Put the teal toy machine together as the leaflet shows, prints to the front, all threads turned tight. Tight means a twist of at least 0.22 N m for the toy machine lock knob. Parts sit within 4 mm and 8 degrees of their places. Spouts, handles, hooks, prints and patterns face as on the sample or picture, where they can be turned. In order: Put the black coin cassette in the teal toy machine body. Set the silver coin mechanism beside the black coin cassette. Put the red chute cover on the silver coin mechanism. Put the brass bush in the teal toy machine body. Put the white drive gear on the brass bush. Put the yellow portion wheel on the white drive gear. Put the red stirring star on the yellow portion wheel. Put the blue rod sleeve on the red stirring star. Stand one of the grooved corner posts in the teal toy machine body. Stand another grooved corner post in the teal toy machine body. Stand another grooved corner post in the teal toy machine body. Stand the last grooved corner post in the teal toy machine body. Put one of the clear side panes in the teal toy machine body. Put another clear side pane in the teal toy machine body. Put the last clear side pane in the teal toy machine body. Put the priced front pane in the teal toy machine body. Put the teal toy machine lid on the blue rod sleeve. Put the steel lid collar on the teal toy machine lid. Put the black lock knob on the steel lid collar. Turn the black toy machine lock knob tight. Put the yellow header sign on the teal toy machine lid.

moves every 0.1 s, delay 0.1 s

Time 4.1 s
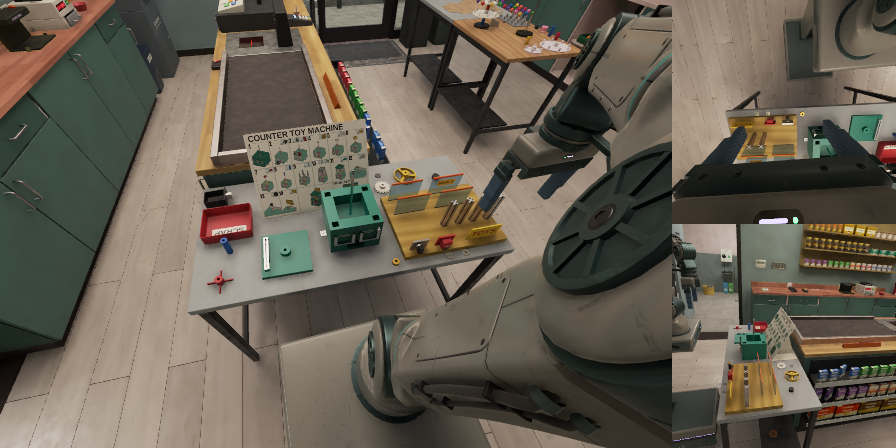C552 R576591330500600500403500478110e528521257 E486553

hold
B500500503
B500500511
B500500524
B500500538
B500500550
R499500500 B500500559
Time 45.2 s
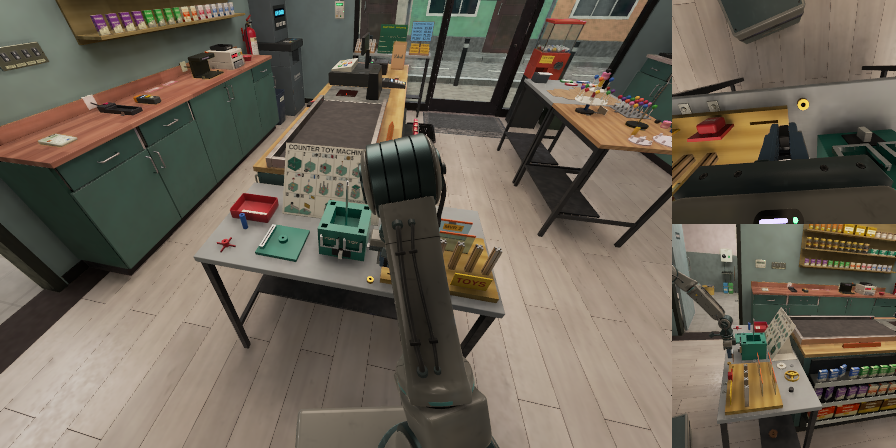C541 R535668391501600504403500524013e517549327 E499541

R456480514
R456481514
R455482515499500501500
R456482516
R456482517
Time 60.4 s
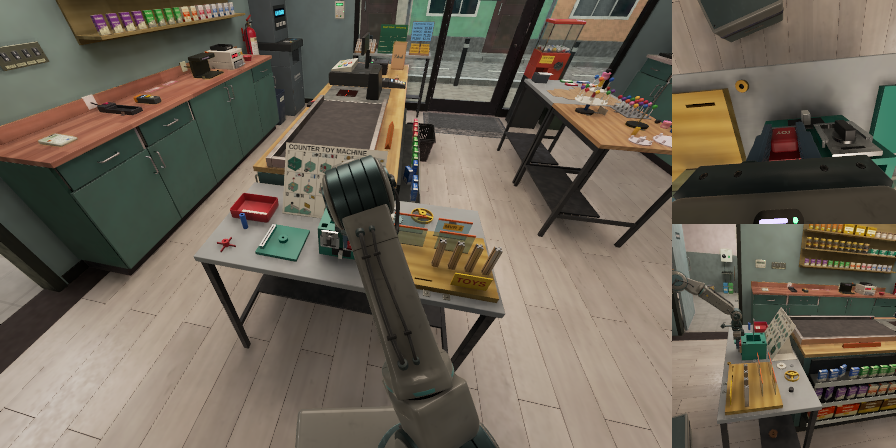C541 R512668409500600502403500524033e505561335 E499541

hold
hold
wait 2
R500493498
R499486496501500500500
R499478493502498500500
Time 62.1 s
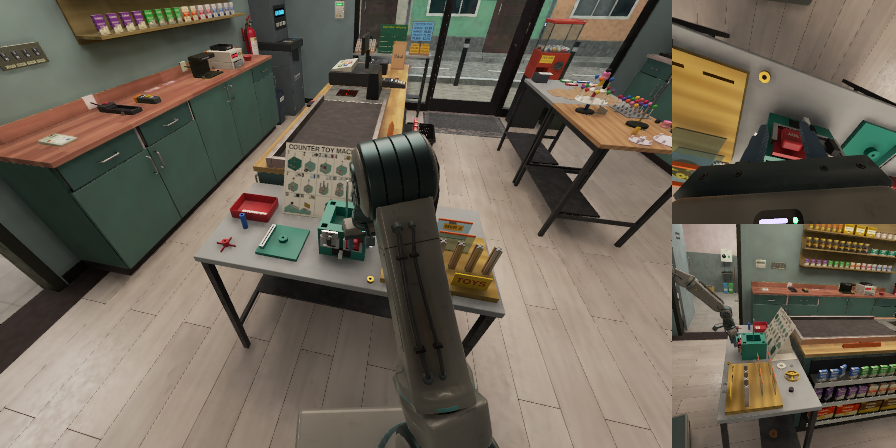C541 R516661402496598518403500478044e515547324 E499541

R507506496506482503500
R507506496506482504500
R507506496506482504500
R506506496506482504500
R505507495506482504500
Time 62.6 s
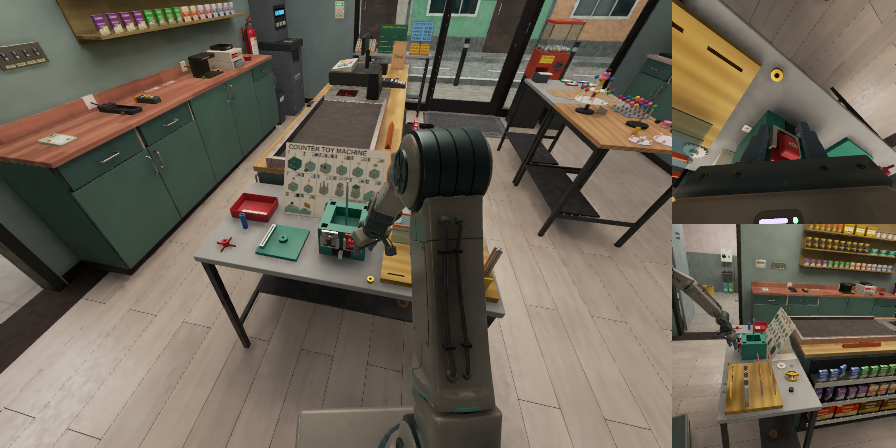C541 R520664400485595526415500448044e530545324 E499541

R505507495506482505500e538505503
R505508494506482506500
R505508494505482506500
R504509493505482507500
R503509493505482507500
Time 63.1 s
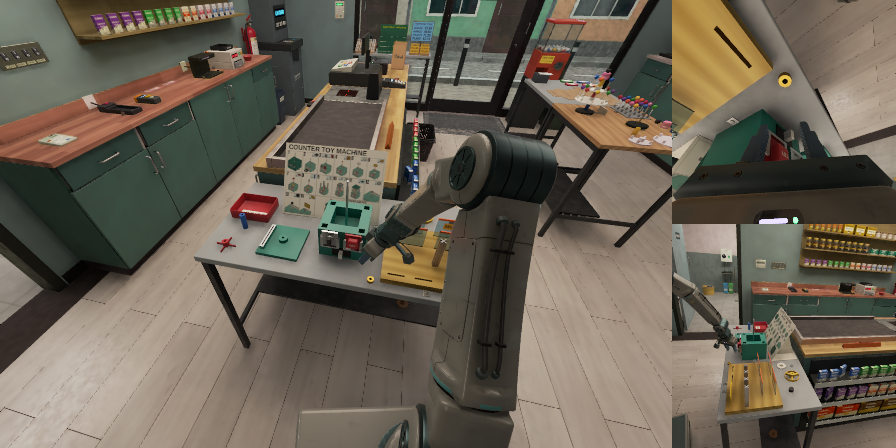C541 R522668397469591528435501424044e550548325 E499541

R504509492505482508500
R504509492504482508500
R504509492504482508500
R503509493503484507500
R503508493502487506500
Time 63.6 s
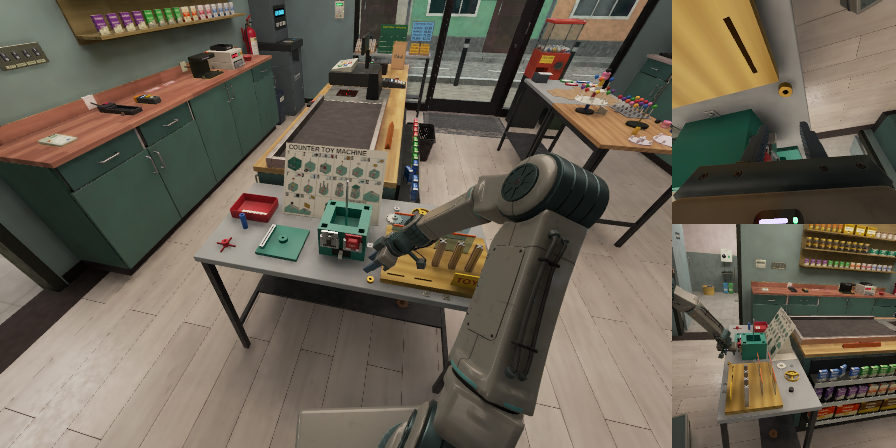C541 R524673393449584521462500408044e571558326 E499541

R502508495501491505500
R501508496501494503500
R500507498500497502500
R500505499
R500503500
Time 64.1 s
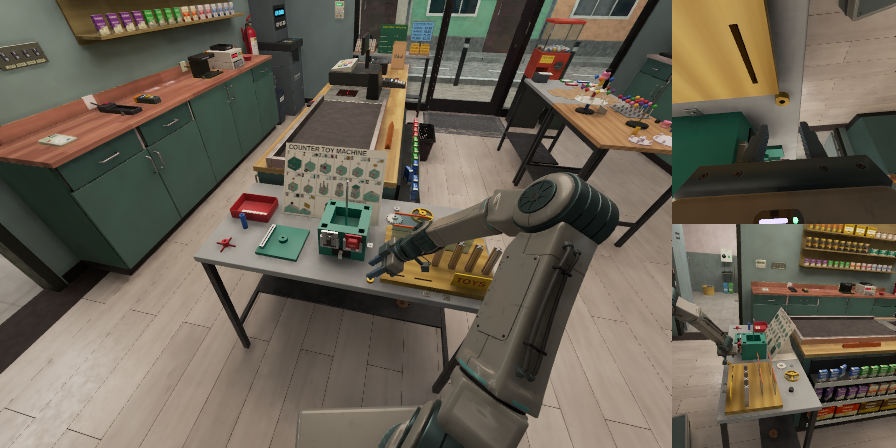C541 R525677390441579515476501403044e579565327 E499541

hold
hold
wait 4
R500506500
R500513500
R500519500
